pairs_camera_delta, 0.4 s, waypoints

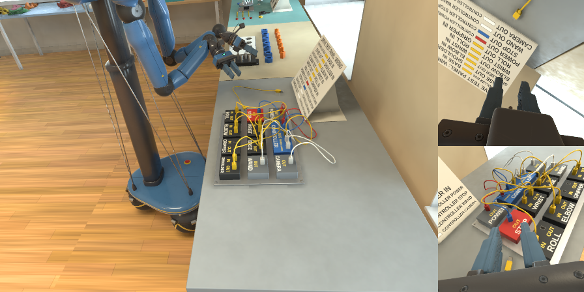R 77 -338 1452, 55 78 -29, -81 41 -43, 30. L 193 -501 1655, 86 51 3, 10 -23 97, 26. Base. Camera 807, -9 -80 -60

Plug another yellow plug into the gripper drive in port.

R: position x=+0 y=+1 z=-1 rotation rx=+0.1 ry=+0.0 rz=+0.0 | L: position x=+0 y=+1 z=-1 rotation rx=+0.1 ry=-0.1 rz=+0.0 | base forward=-8 left=+45 turn_left=+0.1
